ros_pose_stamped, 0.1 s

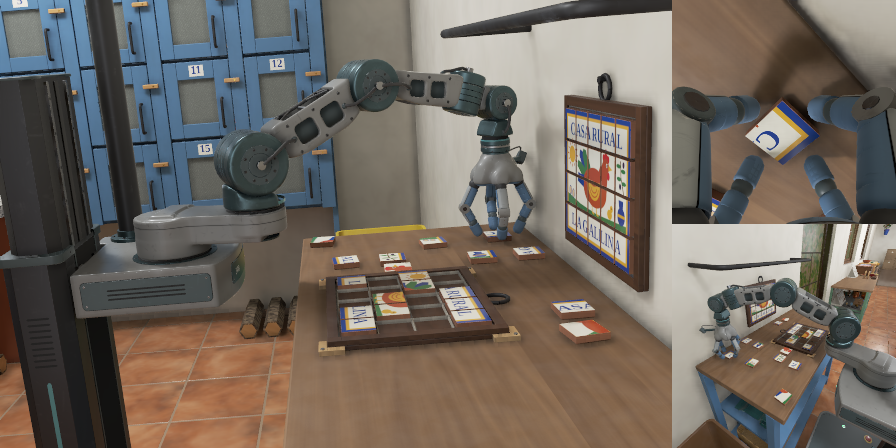R 708 158 846, 0 0 -100, -4 -100 0, 63, tips 0 -41 157, 41 0 158, 0 41 158, -41 0 157. Base. Camera 354 -1337 1224, 1 97 -22, 100 -3 -8
pose: {position: {x: 0.7075, y: 0.1582, z: 0.8465}, orientation: {x: -1.000, y: 0.018, z: -0.001, w: 0.000}}
gripper: {position: 0.0633}
thumb: {thumb_x: 0.0000, thumb_y: -0.0413, thumb_z: 0.1574}
index: {index_x: 0.0412, index_y: 0.0000, index_z: 0.1577}
middle: {middle_x: 0.0000, middle_y: 0.0410, middle_z: 0.1577}
ring: {ring_x: -0.0411, ring_y: 0.0000, ring_z: 0.1574}
base: {forward: 0.0000, left: 0.0000, turn_left: 0.000}

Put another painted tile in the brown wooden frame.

pose: {position: {x: 0.7076, y: 0.1582, z: 0.8465}, orientation: {x: -1.000, y: 0.017, z: -0.001, w: 0.000}}
gripper: {position: 0.0467}
thumb: {thumb_x: 0.0000, thumb_y: -0.0293, thumb_z: 0.1574}
index: {index_x: 0.0282, index_y: 0.0000, index_z: 0.1577}
middle: {middle_x: 0.0000, middle_y: 0.0280, middle_z: 0.1577}
ring: {ring_x: -0.0291, ring_y: 0.0000, ring_z: 0.1574}
